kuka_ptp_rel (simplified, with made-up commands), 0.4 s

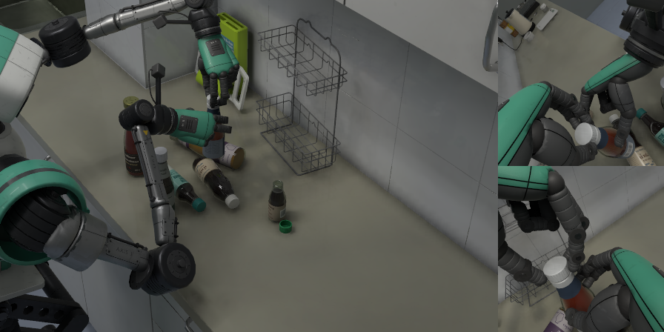R joints 53 19 -44 124 -2 -103 117, 551 -40 201, 65 49 -59, 60 -80 -1, 35, tips 16 26 124, 24 74 125, 6 77 125, -10 43 56, -22 42 51. L joints 109 9 -74 50 117 -90 -53, 560 -39 264, 1 2 -100, 17 98 2, 24, tips 16 -25 125, 24 -63 126, 6 -64 125, -10 -43 56, -22 -41 51. Torso joints 220. Camera -303 -1362 1287, 47 64 -61, 81 -58 1

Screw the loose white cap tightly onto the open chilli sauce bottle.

R: PTP_REL {A1 -0.54, A2 0.34, A3 -0.02, A4 -0.09, A5 0.00, A6 0.57, A7 0.21}
R: GRIP(20.1)
L: PTP_REL {A1 4.29, A2 12.08, A3 -8.53, A4 25.60, A5 -14.20, A6 18.70, A7 48.27}
L: GRIP(37.0)
L: SET_thumb({thumb_x -0.1, thumb_y 7.4, thumb_z 0.3})
L: SET_index({index_x 0.0, index_y -10.7, index_z -0.4})
L: SET_middle({middle_x 0.0, middle_y -8.7, middle_z 0.2})
L: SET_ring({ring_x -0.1, ring_y 0.0, ring_z 1.9})
L: SET_little({little_x 0.1, little_y 1.3, little_z 1.8})
SET_torso({t1 2.4})
